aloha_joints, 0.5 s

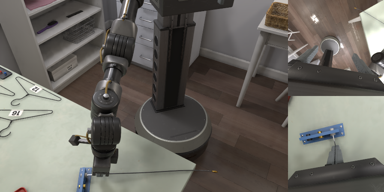R joints 58 25 1 26 -14 -85 -83, 653 -564 33, -5 -18 -98, -97 24 0, 1. L joints 153 -13 -132 86 -27 64 -156, 454 -55 457, 0 0 -100, 0 -100 0, 110. Torso joints 762. Camera 1094 -552 748, -70 21 -68, 29 96 0
[2.676, -0.230, -2.298, 1.505, -0.473, 1.115, -2.723, 1.00, 1.011, 0.433, 0.014, 0.451, -0.250, -1.482, -1.454, 0.01, 0.762]

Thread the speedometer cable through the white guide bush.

[2.675, -0.230, -2.298, 1.505, -0.473, 1.115, -2.723, 1.00, 1.045, 0.451, -0.002, 0.370, -0.230, -1.430, -1.489, 0.00, 0.762]
